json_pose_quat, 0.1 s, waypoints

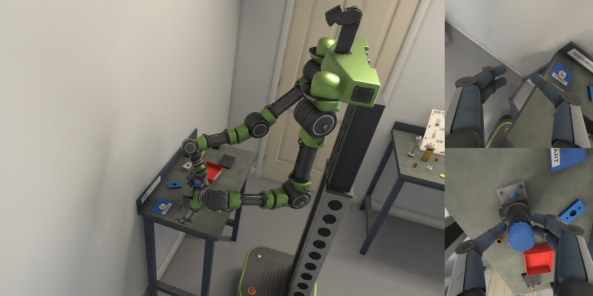R 544 113 972, 7 -2 -100, 97 -25 7, 40, tips 0 -28 144, 12 29 146, -12 29 146. L 530 385 1043, 61 22 -77, 46 -88 11, 40, tips 0 29 145, 12 -28 147, -12 -28 147. Base. Camera 173 1297 2094, 18 -80 -57, -96 -27 9
{"right": {"position": [0.544, 0.113, 0.972], "rotation": [0.028, 0.789, 0.613, 0.020], "gripper": 0.040, "thumb": [0.000, -0.028, 0.144], "index": [0.012, 0.029, 0.146], "middle": [-0.012, 0.029, 0.146]}, "left": {"position": [0.530, 0.385, 1.043], "rotation": [0.028, -0.908, -0.242, -0.341], "gripper": 0.040, "thumb": [0.000, 0.029, 0.145], "index": [0.012, -0.028, 0.147], "middle": [-0.012, -0.028, 0.147]}, "base": [0.000, 0.000, 0.000]}

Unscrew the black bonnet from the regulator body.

{"right": {"rotation": [0.028, 0.788, 0.614, 0.021], "gripper": 0.043, "thumb": [0.000, -0.031, 0.146], "middle": [-0.012, 0.031, 0.147]}, "left": {"position": [0.531, 0.385, 1.044], "rotation": [0.029, -0.908, -0.242, -0.341], "gripper": 0.039, "index": [0.012, -0.028, 0.146], "middle": [-0.012, -0.028, 0.146]}}
